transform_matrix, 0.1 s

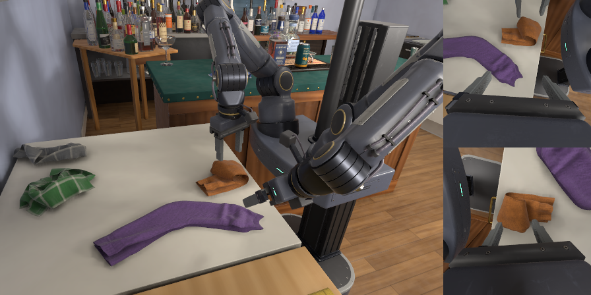R 351 30 876, -5 -2 -100, 95 30 -5, 63. L 356 256 887, 7 -67 -74, -99 -10 0, 110. Base. Camera 685 681 1301, -37 -79 -49, -91 40 4
right matrix: -0.296 0.954 -0.047 0.351 0.955 0.295 -0.020 0.030 -0.005 -0.050 -0.999 0.876; gripper: 0.063
left matrix: 0.076 -0.995 0.068 0.356 -0.735 -0.102 -0.670 0.256 0.673 0.000 -0.739 0.887; gripper: 0.110
base: 0.000 0.000 0.000

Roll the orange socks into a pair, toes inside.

right matrix: -0.295 0.950 0.097 0.343 0.955 0.294 0.028 0.028 -0.002 0.100 -0.995 0.872; gripper: 0.067
left matrix: 0.076 -0.995 0.069 0.356 -0.736 -0.102 -0.670 0.256 0.673 0.000 -0.740 0.887
